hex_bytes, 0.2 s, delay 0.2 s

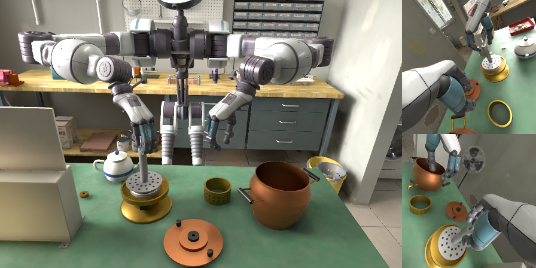R -177 415 770, 1 100 -4, 62 -4 -79, 41, tips 21 27 153, 30 88 154, 6 89 154. L 74 402 782, 0 100 0, 78 0 63, 30, tips 22 -33 153, 30 -83 154, 6 -83 154. Base. Camera 1482, 1 43 90, 100 -2 0

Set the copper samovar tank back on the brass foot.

9948D37DB8068016B6A72800800800800800800800800800744A0F8358068068E4BEE800800800800800800800800800800800800
